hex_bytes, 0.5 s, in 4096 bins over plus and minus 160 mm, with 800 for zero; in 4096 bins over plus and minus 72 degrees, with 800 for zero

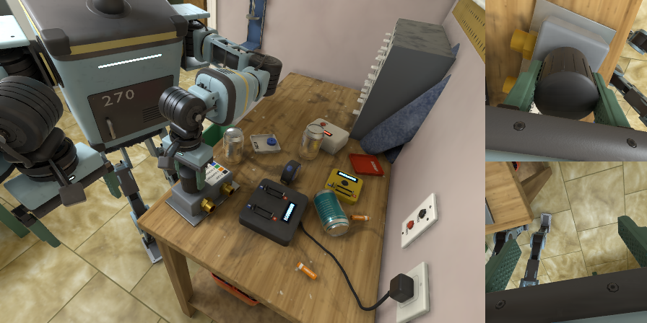R -256 379 243, 0 100 0, -51 0 -86, 110. L -102 462 410, 0 100 0, -85 0 52, 53. Base. Camera 1464, 5 69 72, 100 -7 0

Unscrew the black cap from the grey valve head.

8008008008008008000008037FA81680080341B9A8800800800
